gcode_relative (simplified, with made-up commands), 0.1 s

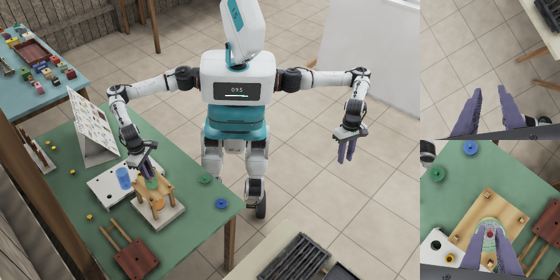R 439 -363 963, 5 16 -99, 97 -26 0, 21. L 333 471 1008, 16 8 -98, 42 -91 0, 32. Base. Camera 1319 -7 2112, -70 -7 -72, -7 100 -3

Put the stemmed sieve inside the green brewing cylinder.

T1 G91 G1 X-0.1 Y-0.1 Z2.3
